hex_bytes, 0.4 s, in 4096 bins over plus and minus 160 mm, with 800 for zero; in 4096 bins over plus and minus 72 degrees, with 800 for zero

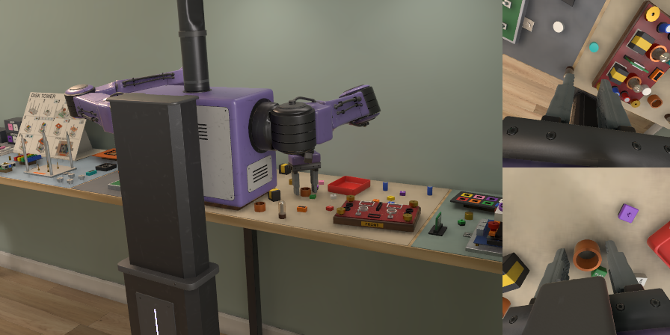R 146 581 1722, 0 100 0, 97 0 24, 50. L -204 417 1759, 0 100 0, 97 0 -23, 32. Base. Camera 600, -1 28 96, 100 5 0

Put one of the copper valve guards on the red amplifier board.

8007FF804800800800E36800800800800800800A88800800800
